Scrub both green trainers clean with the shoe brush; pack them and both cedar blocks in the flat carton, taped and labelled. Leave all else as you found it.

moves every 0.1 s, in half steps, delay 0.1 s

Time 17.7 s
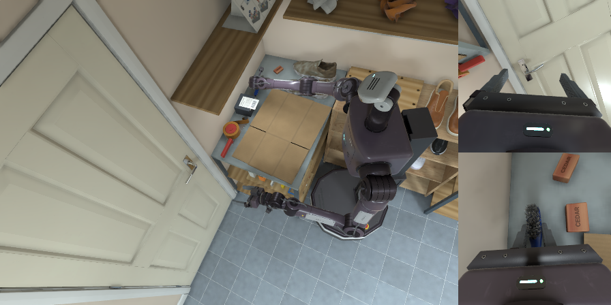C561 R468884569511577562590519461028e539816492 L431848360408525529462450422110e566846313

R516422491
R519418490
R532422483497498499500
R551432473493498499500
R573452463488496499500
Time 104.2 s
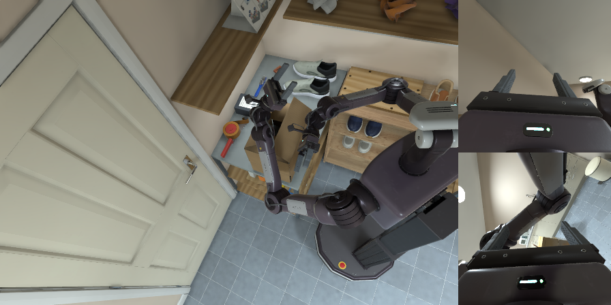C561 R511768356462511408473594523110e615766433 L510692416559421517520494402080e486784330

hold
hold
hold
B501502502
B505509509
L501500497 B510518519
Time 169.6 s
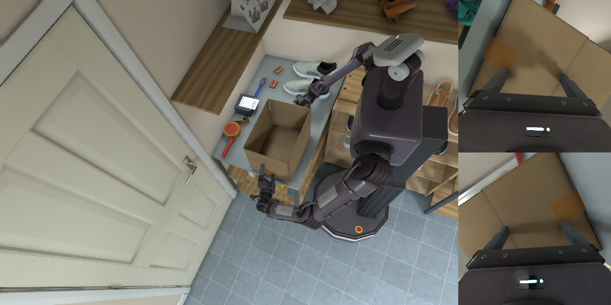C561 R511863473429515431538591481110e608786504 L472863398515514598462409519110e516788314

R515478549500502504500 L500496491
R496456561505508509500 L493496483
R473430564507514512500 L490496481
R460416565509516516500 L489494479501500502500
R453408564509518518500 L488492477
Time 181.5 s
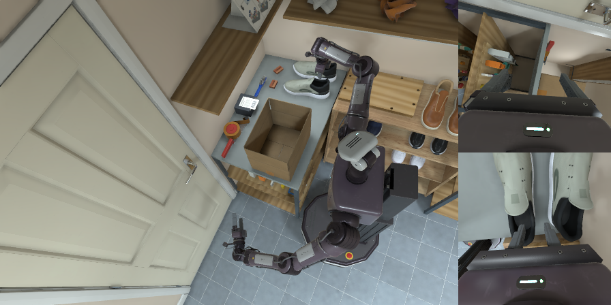C561 R563854539503600507543492590040e595768469 L418904345496505600488401504110e490845273

hold
hold
hold
R500500496
R498500496
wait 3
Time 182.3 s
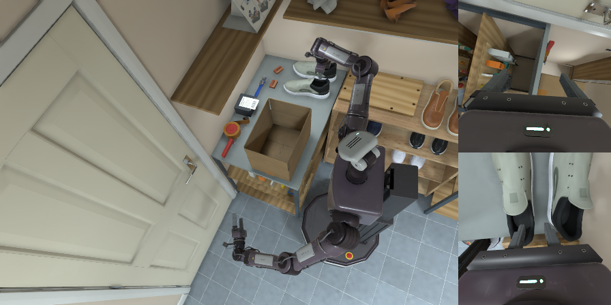C561 R563854539503600507543492590040e595768469 L418904345496505600488401504110e490845273

R503506496
R503518496
R503536496
R503548496
R503554496
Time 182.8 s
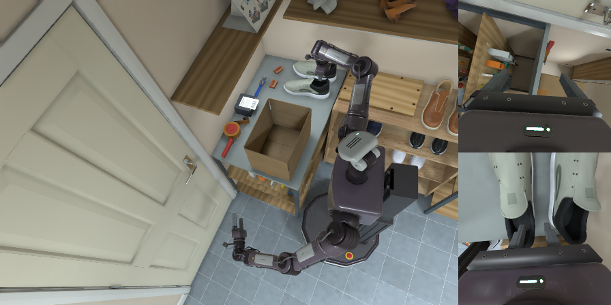C561 R563861539503600507543492590040e595770470 L418904345496505600488401504110e490845273

R504554498
R503548496
R503542496
R503532496
R501520497
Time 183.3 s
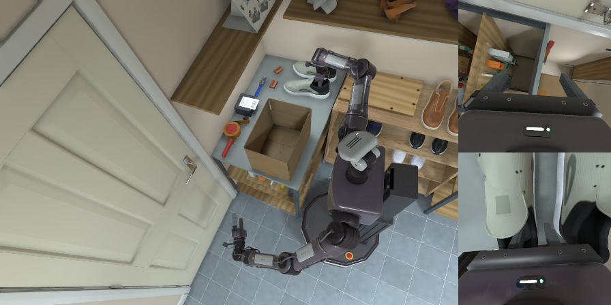C561 R563875539503600507543492590040e595777472 L418904345496505600488401504110e490845273

R501508497
hold
hold
R503498496
hold
R503498496500500500460
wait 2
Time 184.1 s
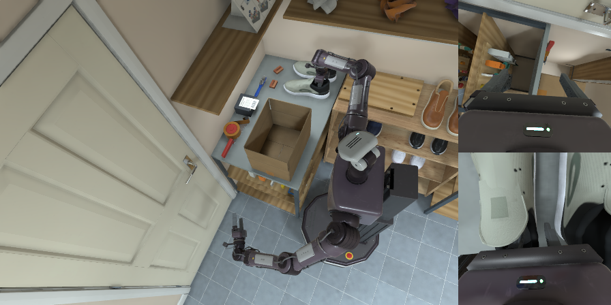C561 R563877539503600507543492590040e595778473 L418904345496505600488401504110e490845273

hold
hold
hold
hold
hold
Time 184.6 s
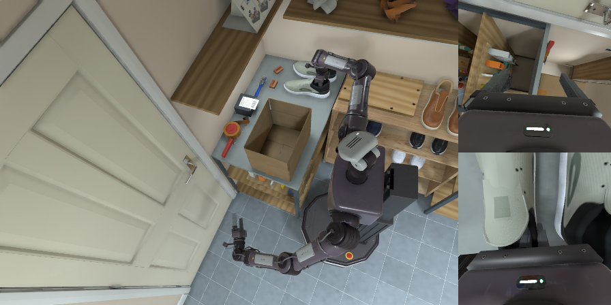C561 R563877539504600507542492590010e595778473 L418904345496505600488401504110e490845273

R502496499
R501486497
R501472497
R501448497
R499426494502498504500
R485412485502496508500
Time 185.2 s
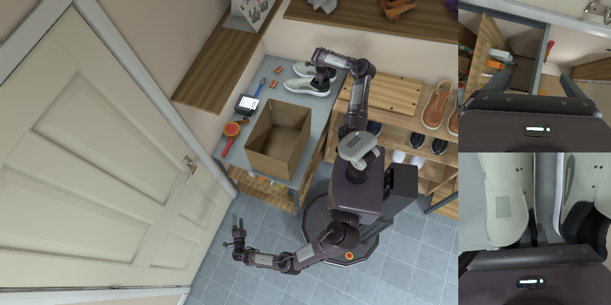C561 R563872539504600507543492590009e595776472 L418904345496505600488401504110e490845273

R471406475500492513500e518464479
R450404461501484520500e531468474
R431408448503478526500
R427406440504476528500
R427406437504474528500
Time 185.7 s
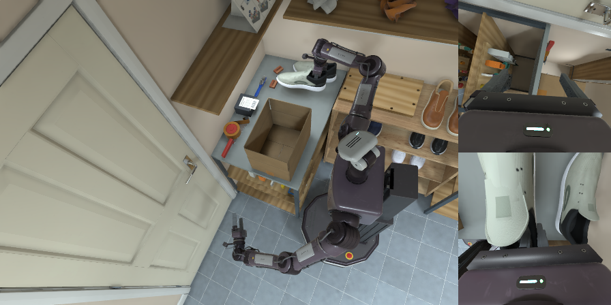C561 R552847531489599508532495595009e603765464 L418904345496504600488401504110e490845274

R428406434505470527500
R430406433506468524500
R431406430508466523500
R432406428509464520500
R436408423510458519500
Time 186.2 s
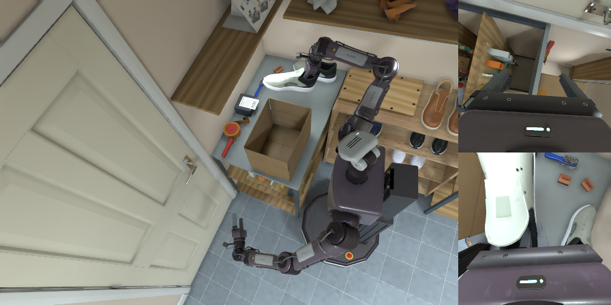C561 R532821514465593507504494600009e612760456 L418904345496505600488401504110e490845274

R438414418511454517500
R437420413512452514500
R438428406513448511500
R442440397514446509500
R446452391513446507500
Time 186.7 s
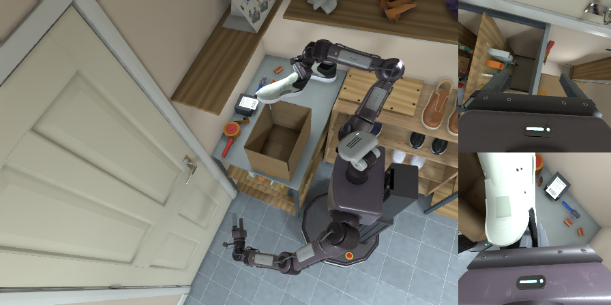C561 R514799491452588499462480590009e612755452 L418904345496505600488401504110e490845274

R452466385511448503500e478488505
R458478384510454501500
R468490399509462500500
R479498418506468499500
R488500443503478501500
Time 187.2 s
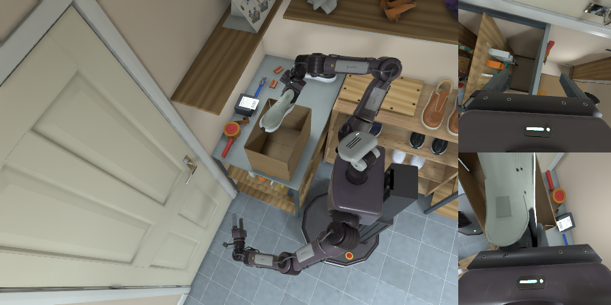C561 R502791461454588488427470561009e608751451 L418904345496505600488401504110e490845273

R494500467501488502500
R499500485
hold
hold
hold
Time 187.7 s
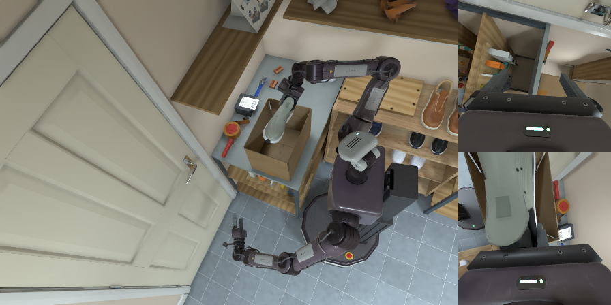C561 R499792453456588485420469552009e607750451 L418904345496505600488401504110e490845273

R504496498497500499500
R504502498
R504512498501500497500
R504530500503500494500
R507550501505500488500
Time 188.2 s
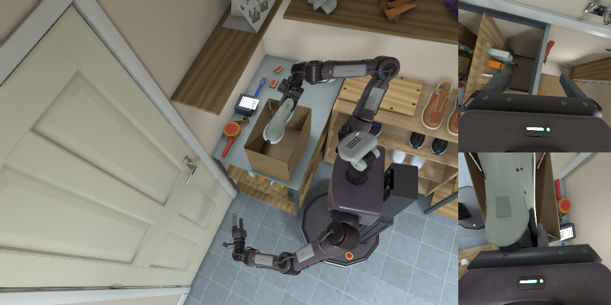C561 R500795453458589486420470552009e606750451 L418904345496505600488401504110e490845273

R507564501505500484500
R507570501507500483500e464498517
R509572500508500482500e460504524
R510572501508498482500e459498517
R510570501508500485500
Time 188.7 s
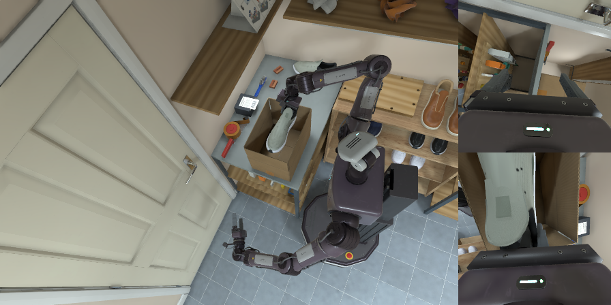C561 R501814453473596494416480550009e599749454 L418904345496505600488401504110e490845273

R511570499506500486500
R510568497505500488500
R509566495505500488500
R509564495503500489500
R511564494502500492500
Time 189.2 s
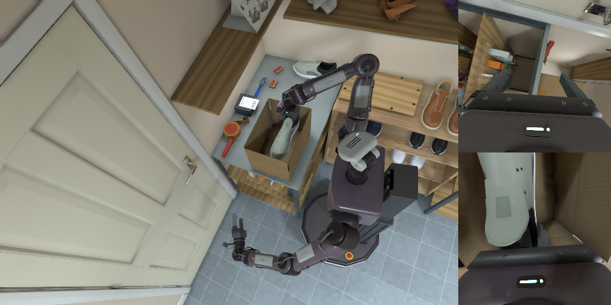C561 R503834453487599501413488548009e589748456 L418904345496505600488401504110e490845273

R511562494502500495500
R511560494500498496500
R508560493501500497500
R508560493501500497500
R508556493
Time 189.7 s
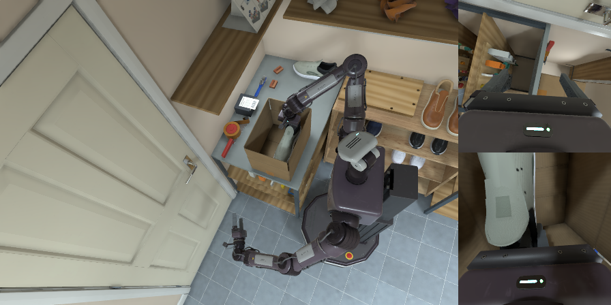C561 R505853452492600503413491548009e580750460 L418904345496505600488401504110e490845273

R509554495499500498500
R507552496
R505550497
R505544497
R504534498
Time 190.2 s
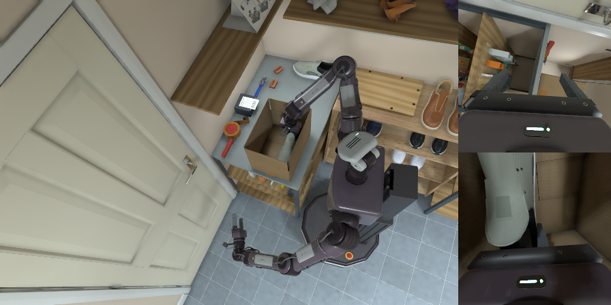C561 R506869452493600504413492548009e571755464 L418904345496505600488401504110e490845273

R504524498
R504518498
R502510499
R502502499
hold
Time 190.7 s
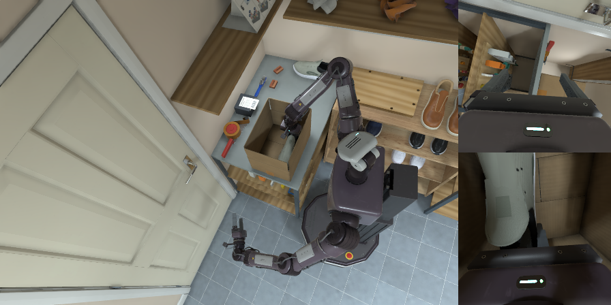C561 R506875452493600504413492548009e567758466 L418904345496505600488401504110e490845273

hold
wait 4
R502498499500500500531
hold
hold
hold
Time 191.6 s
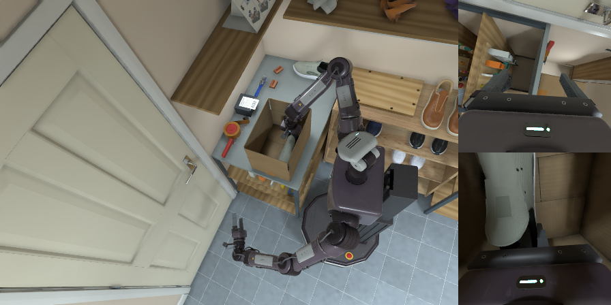C561 R506875452493600504413492548010e567758466 L418904345496504600488401504110e490845273

hold
hold
hold
hold
R504494500
R503484501
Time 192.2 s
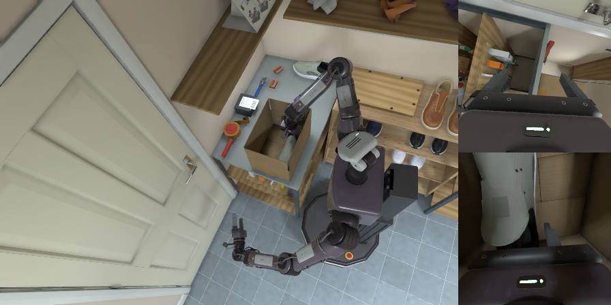C561 R506875452493600504413492548040e567758466 L418904345496504600488401504110e490845273

R500464500
R500442500
R498426501
R496416502
R495406503499500503500
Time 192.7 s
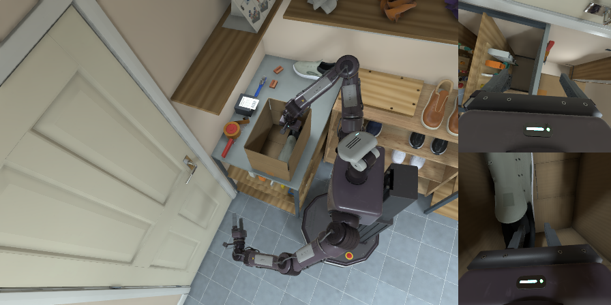C561 R506861452493600504413492548040e574753463 L418904345496504600488401504110e490845273

R493400504497500506500
R492396507495500507500
R492392507494500510500
R491390505493500513500
R492390502490500519500
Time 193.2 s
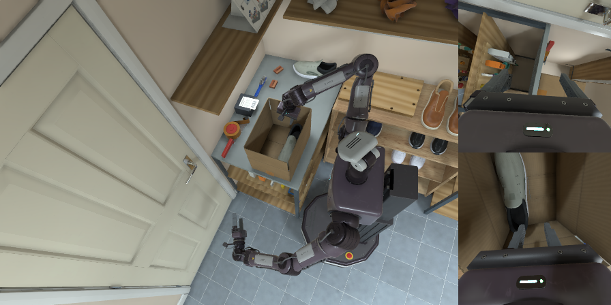C561 R503832454485599499413487548040e588748457 L418904345496504600488401504110e490845273

R496400509481506519500
R505420527468516513500
R518446550459528504500
R526470570452540496500
R535488581452548492500
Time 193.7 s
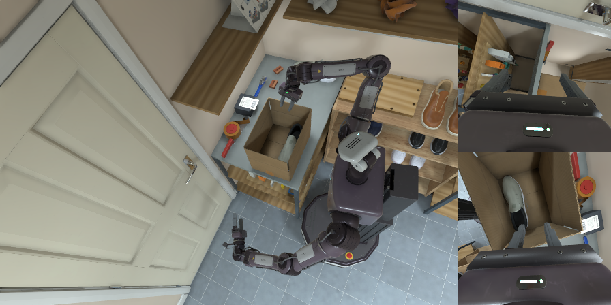C561 R504810462472593476424494565040e599751456 L418904345496504600488401504110e490845273

R544500585455552488500e492502507
R551508586459558488500e496502505
R555514586466560487500e501510506
R560524586470562487500e505514509
R563532587474564485500e507518512
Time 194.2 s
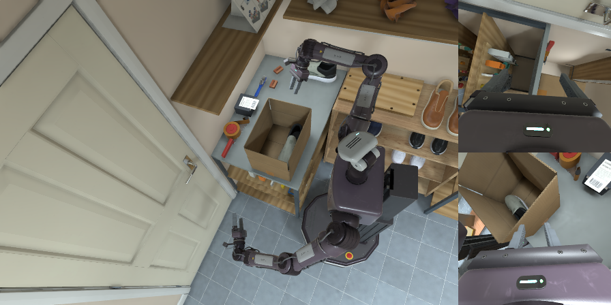C561 R517811487462583458470532590040e600754458 L418904345496505600488401504110e490845273

R567540587477560483500e501514511
R569546586481554481500e493512513
R570550583487548480500e484514517
R571554582491542480500
R573558581497534477500
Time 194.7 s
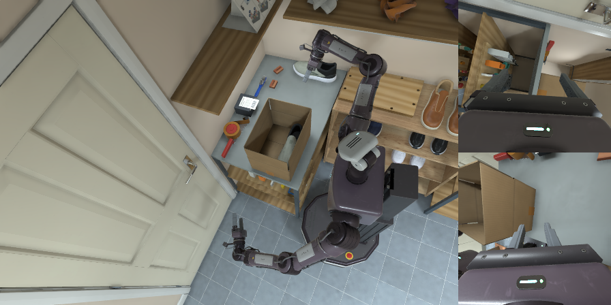C561 R536824512455582465525550583040e600758462 L419904345496504600488401504110e490845273

R573560581502526474500
R571562582506518474500
R571564585511510474500
R571562585516502471500
R571560585520496469500
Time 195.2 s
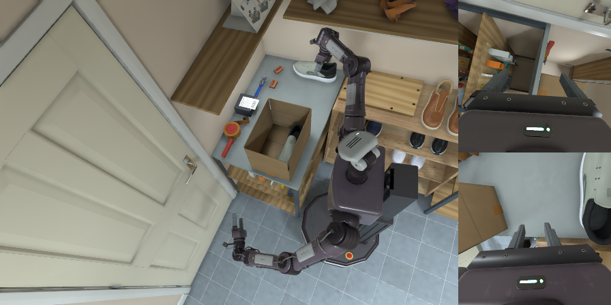C561 R556842536471592476552537577040e585764469 L418904345496505600488401504110e490845273

R561552576523492472500
R550542564521490475500
R536528546517492482500
R522518529512494489500
R510508515508496493500
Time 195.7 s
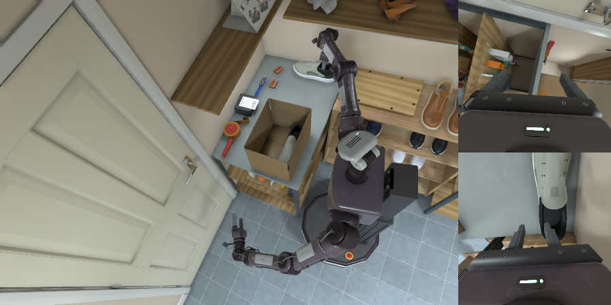C561 R570853554494599491553511584040e575774475 L418904345496505600488401504110e490845273

hold
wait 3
R503498496
hold
R502498495
hold
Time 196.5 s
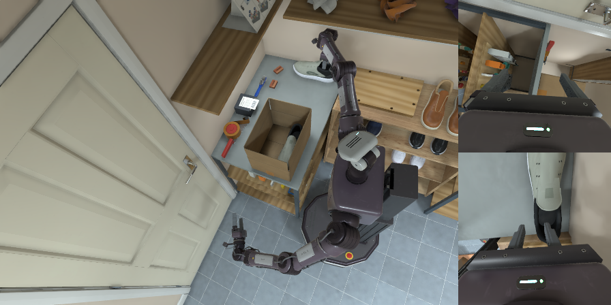C561 R571854555496600493552508585040e575776475 L418904345496505600488401504110e490845273

hold
hold
R503506496
R503518496
R503536496
R501550497
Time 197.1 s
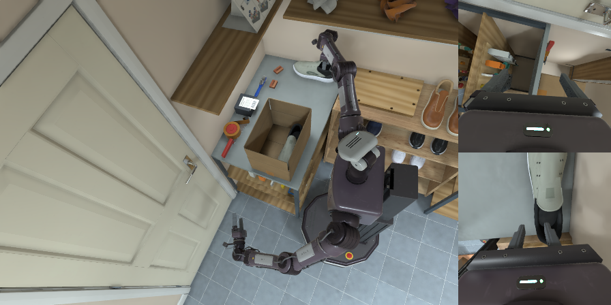C561 R571856555496600493552508585040e575776475 L418904345496505600488401504110e490845273

R500554496
R503552496
R503548496
R501542497
R501530497
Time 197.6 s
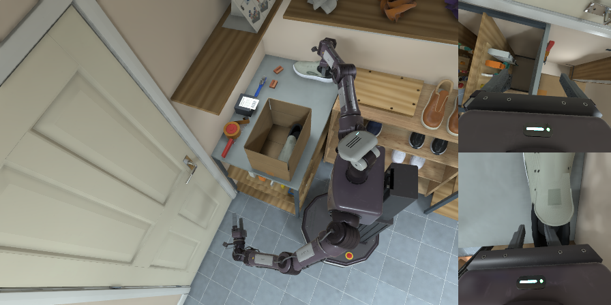C561 R571871555496600493552508585040e576783477 L418904345496505600488401504110e490845273

R503520496
R502508495
hold
hold
R501498497
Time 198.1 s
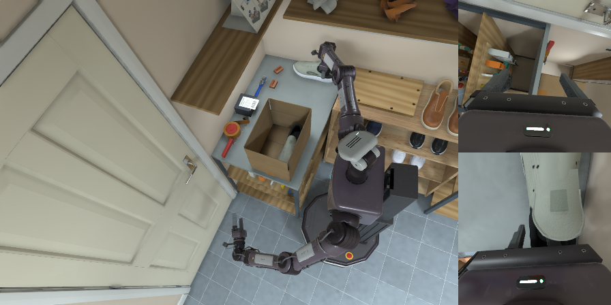C561 R571877555496600493552508585040e576786478 L418904345496505600488401504110e490845273

hold
hold
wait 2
R502496495
R502494495
hold
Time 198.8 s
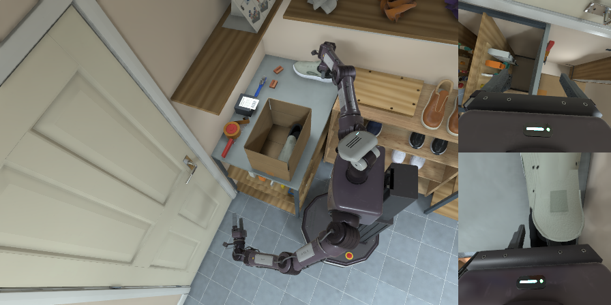C561 R571877555496600493552508585040e576786478 L418904345496505600488401504110e490845273

hold
hold
R501498497500500500460
hold
hold
hold
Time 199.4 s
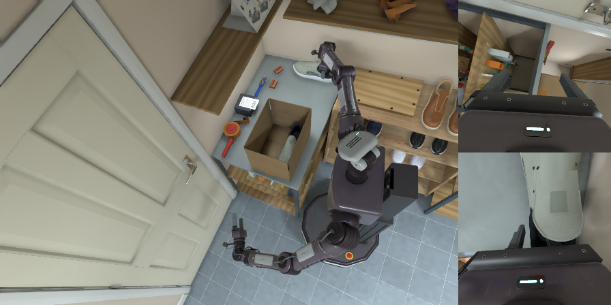C561 R571877555496600493552508585040e576786478 L418904345496505600488401504110e490845273

hold
hold
hold
hold
R502490495
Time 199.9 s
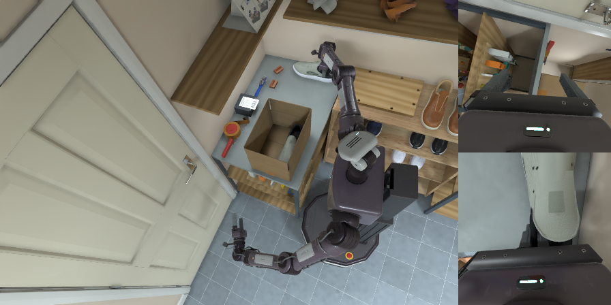C561 R571877555496600493552508585010e576786478 L418904345496505600488401504110e490845273

R502480495
R501458497
R501436497e495478496
R491420487501498502500
R478412471502494504500
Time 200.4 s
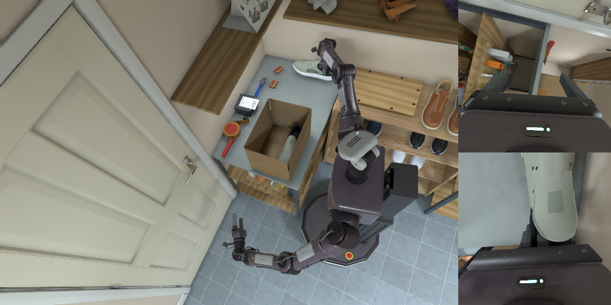C561 R571869555496600493552508585009e576782477 L418904345496505600488401504110e490845273

R465412451501490506500
R449420430500486509500
R438426418501482511500
R433426413503480514500
R430424413504478516500
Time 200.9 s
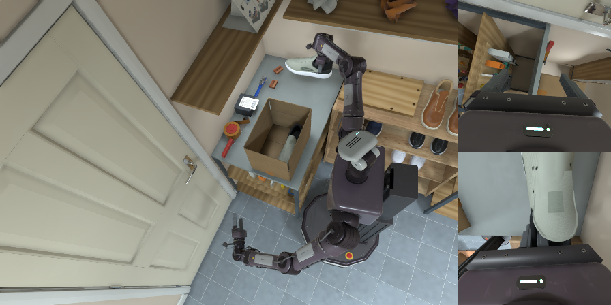C561 R559848541491599492542511590009e583761468 L418904345496504600488401504110e490845273

R429422415505476518500
R429420418509474520500
R427420419513472525500
R427418419516468525500e569496463
R429418418520464525500e567518477
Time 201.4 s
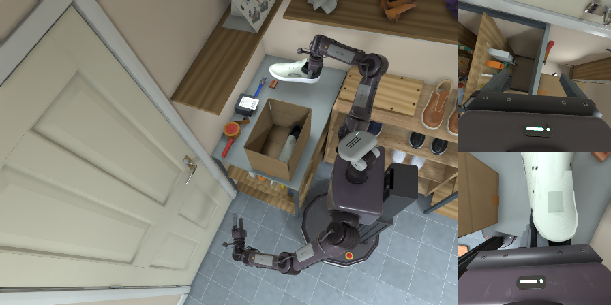C561 R539827518475597495517509598009e599749454 L418904345496505600488401504110e490845273

R430420417525458525500e562532489
R431424414527454524500e550530491
R434430406525448521500e532528501
R438438397522444515500e514516504
R443448390520440507500e496496500
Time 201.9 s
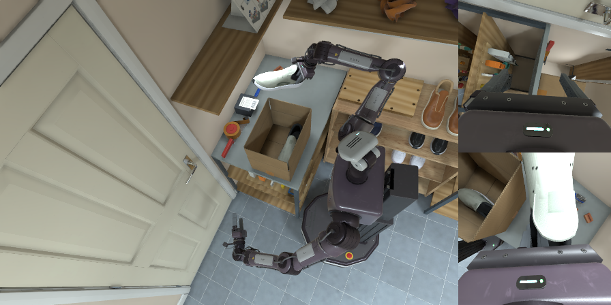C561 R520807495456590502476486596009e614756450 L419904345496505600488401504110e490845273

R448460383514438501500e477484503
R455472383509438495500e462484514
R464480390502444492500
R471486404498452492500
R479490423496462493500
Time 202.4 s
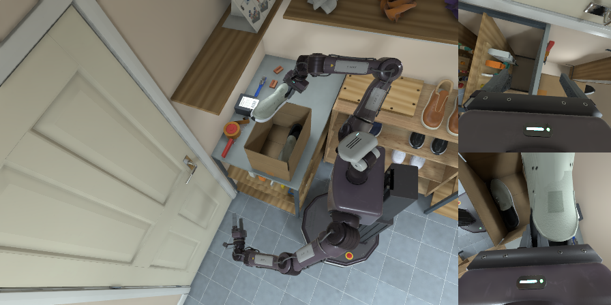C561 R506797464460591487427477565009e608751451 L418904345496505600488401504110e490845273

R486494444496470493500e462486509
R492496464496482497500e468498517
R496496480497490499500e482502512
Re489500506
hold
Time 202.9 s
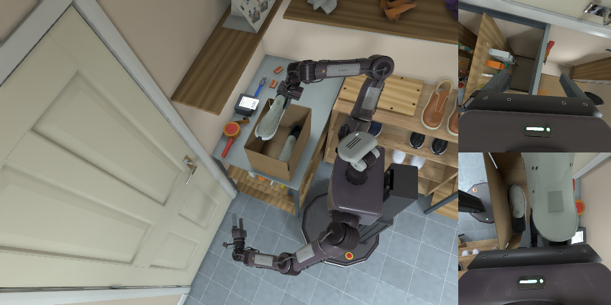C561 R502796451470593477412483545009e600747452 L418904345496505600488401504110e490845273

hold
hold
R501498497496500502500
R502500499
R503508501500500500500
R501518502503500496500
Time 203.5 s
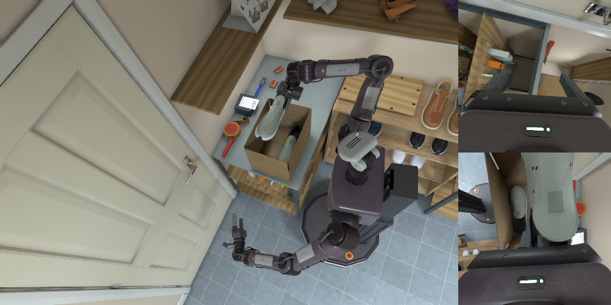C561 R502796450470592476412483545009e600748452 L418904345496505600488401504110e490845273

R499540503506500490500
R498560505508500485500
R499570507509500484500
R500574509510500481500e447500519
R500574509510500481500e439502522
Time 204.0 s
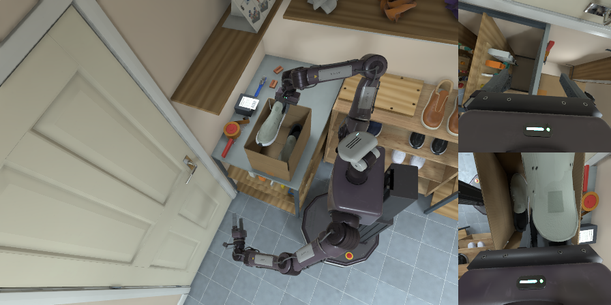C561 R502810452481597483411491544009e593745452 L418904345496505600488401504110e490845273

R498574508509500484500e440498512
R497572506507500487500e443504512
R498568505505500488500e444518523
R496566505506500490500e444520523
R494566506505500493500e447516515
